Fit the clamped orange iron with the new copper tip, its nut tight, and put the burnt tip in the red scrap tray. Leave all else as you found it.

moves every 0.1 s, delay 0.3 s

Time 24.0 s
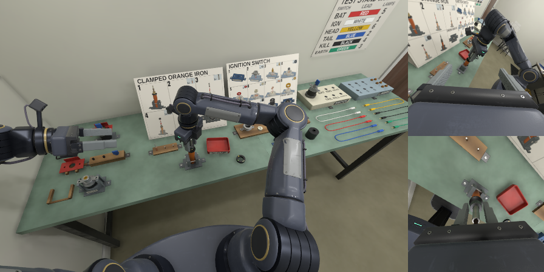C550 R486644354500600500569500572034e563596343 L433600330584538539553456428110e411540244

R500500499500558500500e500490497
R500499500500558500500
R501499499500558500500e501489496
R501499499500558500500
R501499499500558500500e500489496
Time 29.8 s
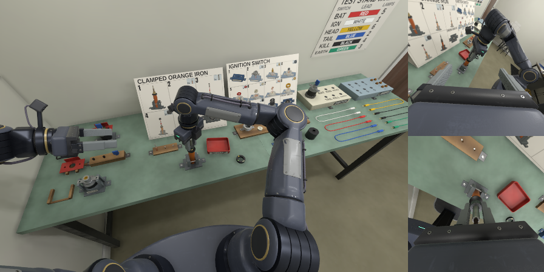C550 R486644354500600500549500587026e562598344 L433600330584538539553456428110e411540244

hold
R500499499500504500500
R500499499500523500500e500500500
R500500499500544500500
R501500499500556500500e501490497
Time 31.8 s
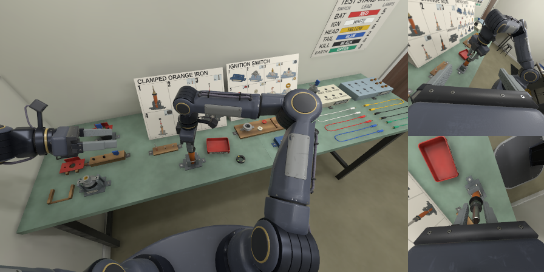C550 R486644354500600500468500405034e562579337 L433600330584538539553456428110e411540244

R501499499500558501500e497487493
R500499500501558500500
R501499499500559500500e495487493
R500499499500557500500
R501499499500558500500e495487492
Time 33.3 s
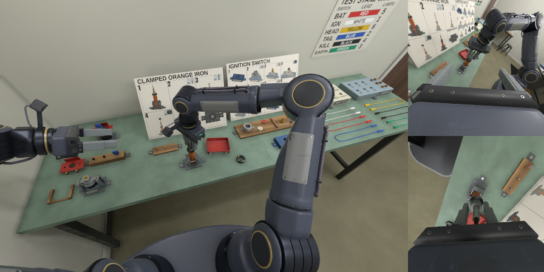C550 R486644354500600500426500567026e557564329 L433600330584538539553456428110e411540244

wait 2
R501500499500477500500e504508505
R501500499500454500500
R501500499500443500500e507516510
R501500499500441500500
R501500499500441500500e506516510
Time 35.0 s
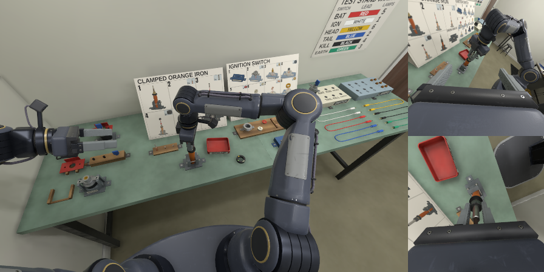C550 R486643354500600500508500400025e563582338 L433600330584538539553456428110e411540244

R502500499500441500500
R501500499500440500500e500516506
R501500500500441500500
R501500500500443500500e499514505
R501500500500441500500
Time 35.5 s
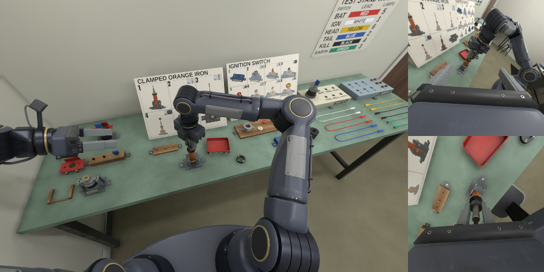C550 R486643354500600500590500457025e563589341 L433600330584538539553456428110e411540244

R501500500500441500500e499514504
R501500500500441500500
R501500500500441500500e498513504
R501500500500446500510
R501500499500465500509
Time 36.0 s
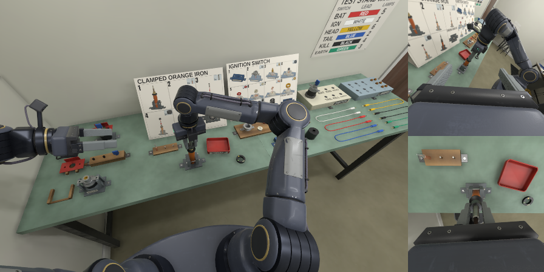C550 R486643354500600500583500555025e563595343 L433600330584538539553456428110e411540244

R501500499500485500500
hold
R500498499
R500492499e499500500
R500487499
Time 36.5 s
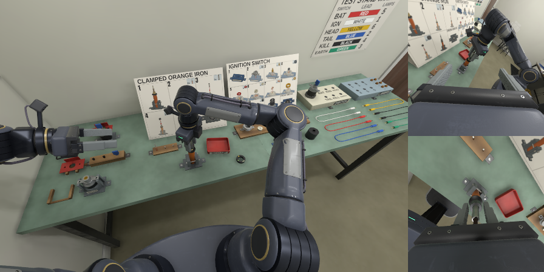C550 R486644354500600500544500590034e562598344 L433600330584538539553456428110e411540244

R500485499
R500486499e499487497
R501491499e500489497
R501496499
hold
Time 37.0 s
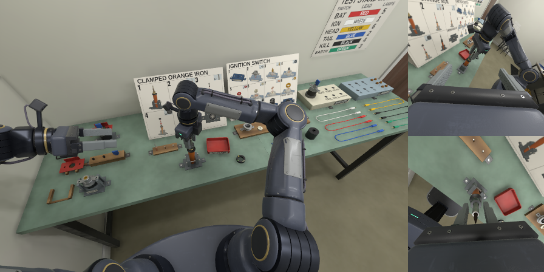C550 R486638354500600500544500590034e562595343 L433600330584538539553456428110e411540244

R500500499500500500466
hold
hold
hold
hold
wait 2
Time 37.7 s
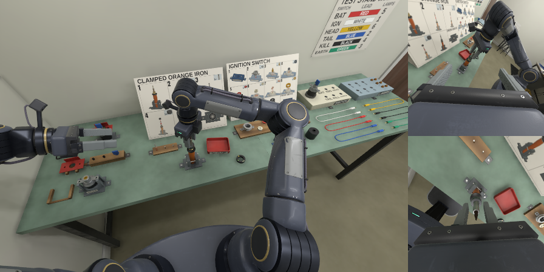C550 R486637354500600500544500590021e562593343 L433600330584538539553456428110e411540244

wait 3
R501495500
R501492500
R501492499
R501496499
hold
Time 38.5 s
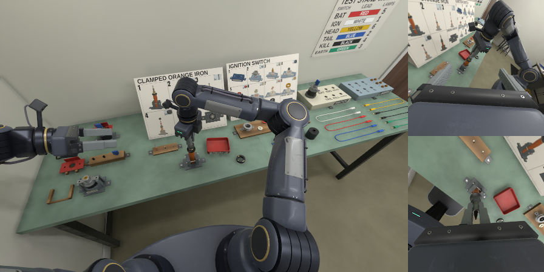C550 R486636354500600500544500590013e562592343 L433600330584538539553456428110e411540244

R500498499
hold
hold
R501499499
hold
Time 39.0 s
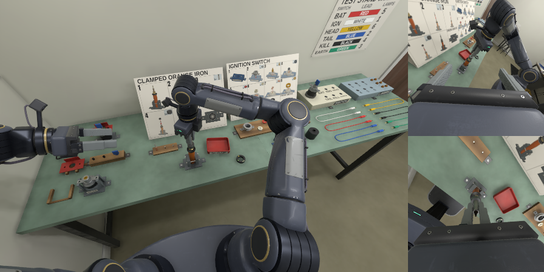C550 R486635354500600500545500590013e561592342 L433600330584538539553456428110e411540244

R501497499
R501489499
R501478499e499482494
R500471499e498474491
R500467499e496476491
R501461499e494478491
R503454501501501501500e496470486
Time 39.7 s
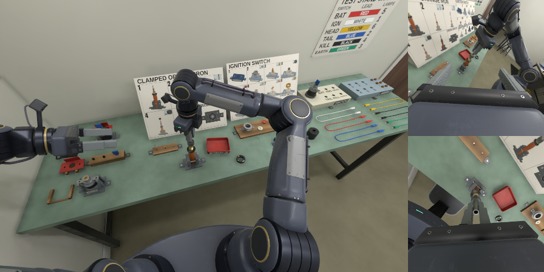C550 R486628354500600500545500590013e561585340 L433600330584538539553456428110e411540244

R513456508505505501500e508468481
R527463516510510502500e521474479
R539477523512512503500e533486480
R546487528512512503500
R548492529511512503500
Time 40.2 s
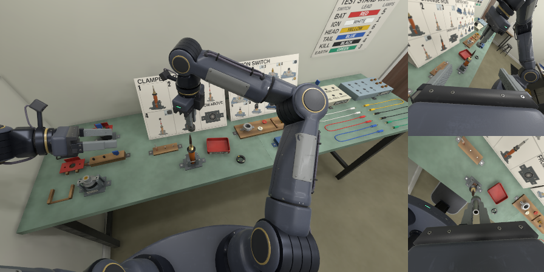C550 R491607358499600507551495586013e564572333 L433600330584538539553456428110e411540244

R549492529512513503500
R550491529513513503500e535498477
R550491529512513503500
R550492530512513503500e529503479
R549492529512512503500e527507482
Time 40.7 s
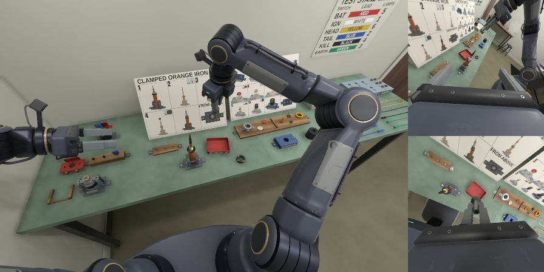C550 R515602373497596528569482570013e583568321 L433600330584538539553456428110e411540244

R551491529513513503500e525508483
R548491528512512503500e521505483
R542492524510511502500e516503486
R534494519508509502500
R519496510505505501500
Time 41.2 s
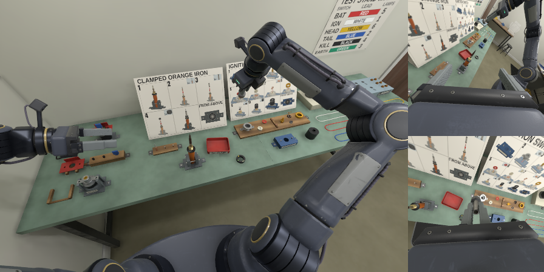C550 R540598388500588548584474548013e596571311 L433600330584538539553456428110e411540244

R507498503
R500498499501500500500
hold
hold
hold
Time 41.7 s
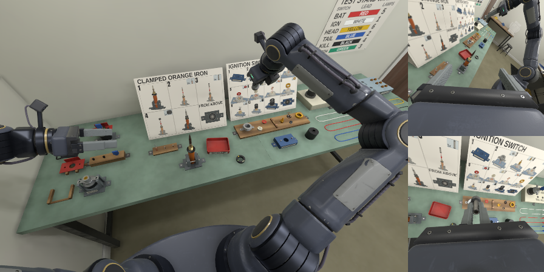C550 R550597394503584554588472539013e600571308 L433600330584538539553456428110e411540244

hold
R499499499
R498500499
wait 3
L500499500
L502499503501499500500
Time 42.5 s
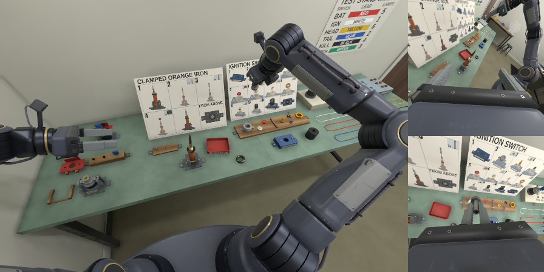C550 R549597394502584554588472539013e599571308 L433600330584538539553456428110e411540244

L505498509503498500500
L508497516505497501500
L510496523507496501500
L513494529509494501500
L516493534510492501500
L520492538510490502500
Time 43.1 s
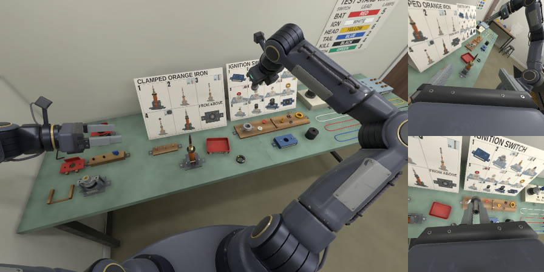C550 R549597394502584554588472539013e599571308 L436599337582536545557461427110e410540246

L521492539510489502500
L523492539509487502500
L524493538507486502500
L525496534505486503500e499503512
L526500530502486504500e499504514
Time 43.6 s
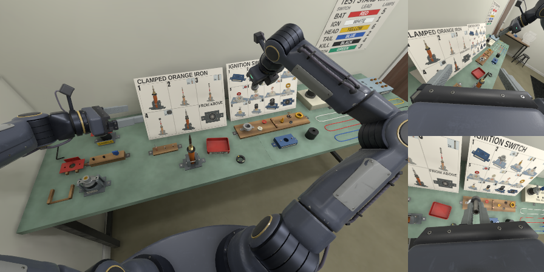C550 R549597394502584554588472539013e599571308 L446596357572529563570475433110e410541251

R500498498 L526505523499486505500e500503514
L527510516496486506500
L528516508493487507500
L529521500490490508500e504503516
L528525492488492509500e503503516
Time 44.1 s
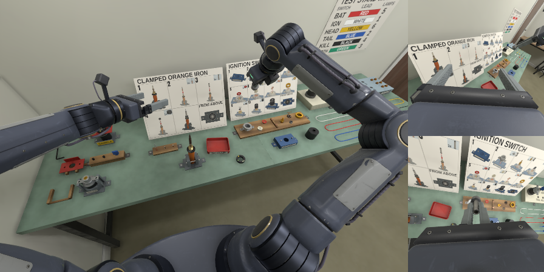C550 R549596394502584554588472539013e599571308 L459597371552533579585482451110e410542258

L525526485487493510500e504503515
L526531475484495511500
L525530470484498512500
L519525470486499511500
R499499499 L516523468486501510500
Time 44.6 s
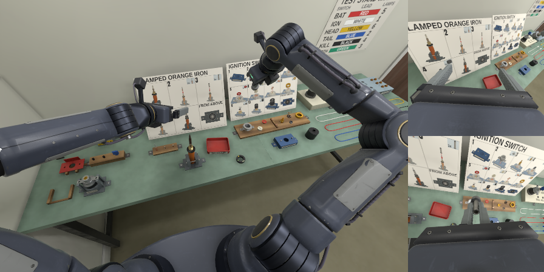C550 R549596394502584554588472539013e599571308 L474610367534557575594488467110e413543265

L514520469487502509500
L510515472489502509500
L507511478492501507500
L505507483494501505500
L503504489496501502500
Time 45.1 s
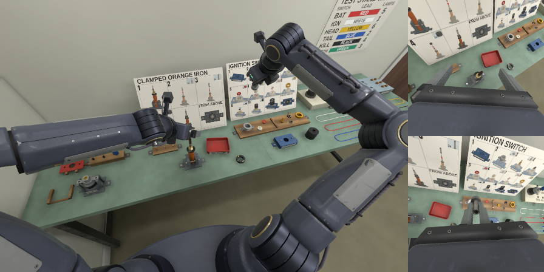C550 R549596394502584554588472539013e599571308 L482621352522577559595498467110e416543269

L501501495498501501500
hold
hold
L499499499
hold
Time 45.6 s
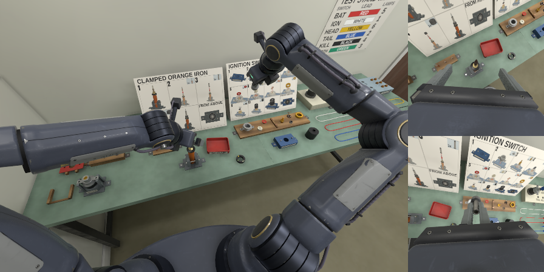C550 R549596394502584554588472539013e599571308 L483623348519582554594500466110e416543271

hold
L499499498
hold
L499499498
hold
L499499499
hold
L500504502500500500460
L503512507500500500460
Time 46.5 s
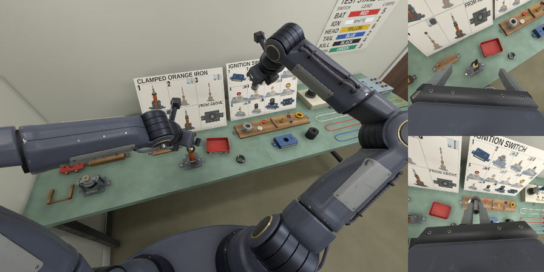C550 R549596394502584554588472539013e599571308 L483623348519582554594500466110e416543270

L505519512500500500460
L506523515501500500460
L505521514501500500460
L504517510500500500460
L502510506500500499460
L500504502
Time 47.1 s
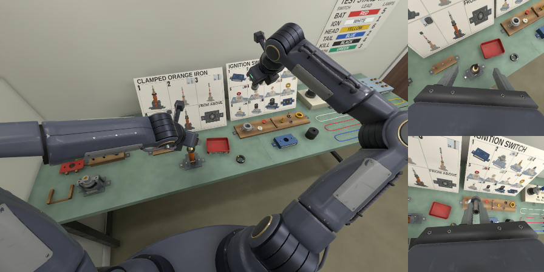C550 R549597394502584554588472539013e599571308 L485631353519582554594500466070e420546280

hold
hold
L500499499500500500470
hold
hold
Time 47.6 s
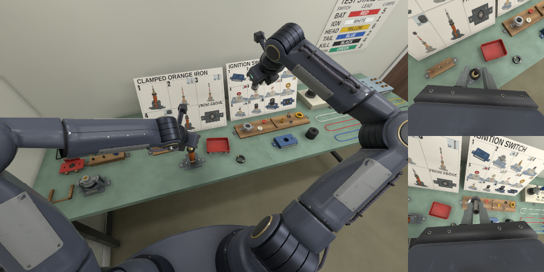C550 R549596394502584554588472539013e599571308 L486635356520582554594500466030e420548283

hold
hold
hold
L499490498
L500479499
L505470503499501501500
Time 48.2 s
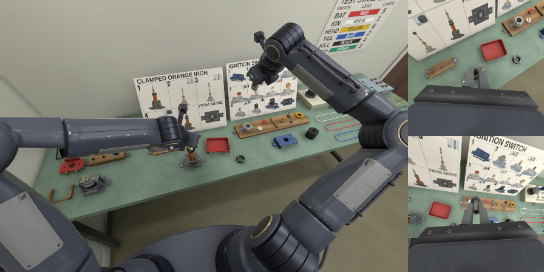C550 R549596394502584554588472539013e599571308 L486635356520582554594500466009e420548283

L512472508498502501500
L524490516497503501500
L531514521496503502500
L536527524496504502500
L535530524496504502500
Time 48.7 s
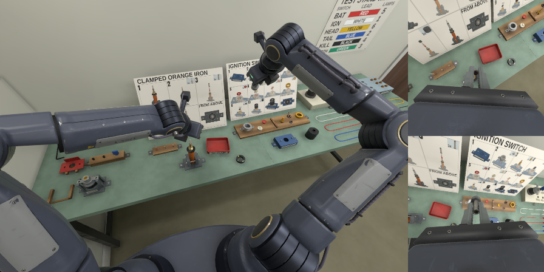C550 R549596394502584554588472539013e599571308 L491625359520584551593500464009e421548285

L534533522496504502500
L531536521496504502500
L526540517496504501500
L520543514496504501500
L513539508498503501500
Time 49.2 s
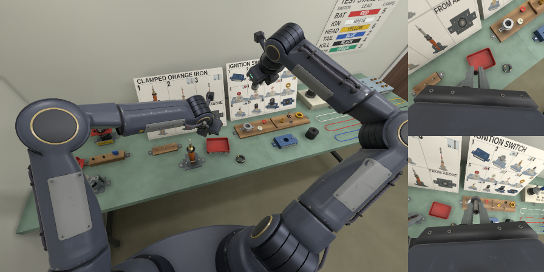C550 R549597394502584554588472539013e599571308 L509641371519588542591500458009e436563305

L507533504
L502519501
L499507500500500500500
hold
hold
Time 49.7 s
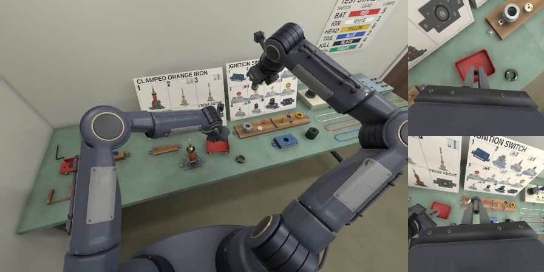C550 R549597393502584554588472539013e599571307 L515659376520590538589500454009e444575314

L499508497495500503500
L498517496489500506500
L498523496486500507500
L498522496486500507500
L498520495489500506500
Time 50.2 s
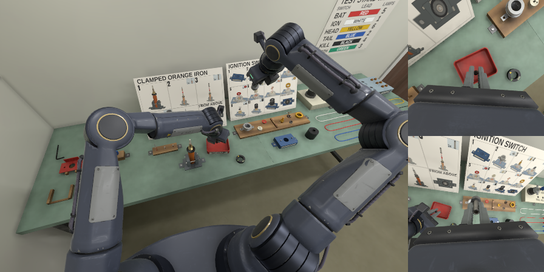C550 R549596393502584554588472539013e599571308 L515663376516594531589500454009e446579316

L499516496492500504515
L499509497
L499503498
hold
hold
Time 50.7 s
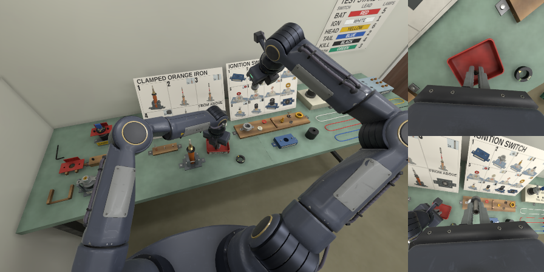C550 R549597393502584554588472539013e599571307 L514673374508599514589500454009e452589320

hold
hold
hold
L499483499
L499466499501499500500
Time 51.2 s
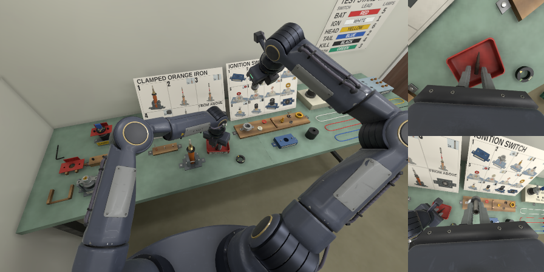C550 R549596393502584554588472539013e599571307 L514673374508599514589500454024e452589320

L498451500503497499500
L494447499504495499500
L488444498506494499500
L482445496506493499506
L472449495506493499500
